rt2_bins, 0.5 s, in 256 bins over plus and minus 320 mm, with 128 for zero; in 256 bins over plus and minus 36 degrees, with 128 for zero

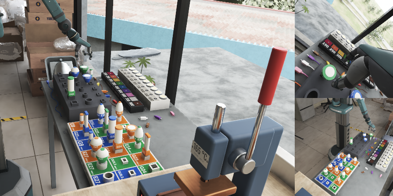R 81 636 194, 0 0 -100, 6 100 0, 42, tips 15 7 124, 15 86 125, 6 43 74. Base. Camera 1812 154 787, -79 44 -42, 44 89 10

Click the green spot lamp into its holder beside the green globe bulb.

0 128 128 128 128 128 128 141 128 128 128 128 128 128 128 128 128 126 128 128
